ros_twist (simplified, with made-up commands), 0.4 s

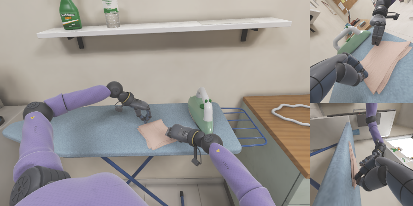R 596 260 900, 42 65 -64, -48 76 45, 0, tips 17 37 104, 26 42 107, 7 42 107. L 569 413 919, 8 -4 -100, -82 57 -9, 0, tips 17 -43 103, 26 -42 106, 7 -42 106. Camera 143 -130 1420, 58 63 -51, 72 -70 -5

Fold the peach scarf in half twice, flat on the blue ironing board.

right_twist: {linear: {x: 0.000, y: 0.000, z: 0.000}, angular: {x: 0.00, y: 0.00, z: 0.00}}
right_gripper: {position: 0.000}
right_thumb: {thumb_x: 0.000, thumb_y: 0.000, thumb_z: 0.000}
right_index: {index_x: 0.000, index_y: 0.000, index_z: 0.000}
right_middle: {middle_x: 0.000, middle_y: 0.000, middle_z: 0.000}
left_twist: {linear: {x: -0.001, y: -0.001, z: 0.047}, angular: {x: 0.00, y: 0.00, z: 0.00}}
left_gripper: {position: 0.000}
left_thumb: {thumb_x: -0.014, thumb_y: 0.066, thumb_z: 0.041}
left_index: {index_x: 0.000, index_y: -0.047, index_z: 0.034}
left_middle: {middle_x: 0.000, middle_y: -0.029, middle_z: 0.016}
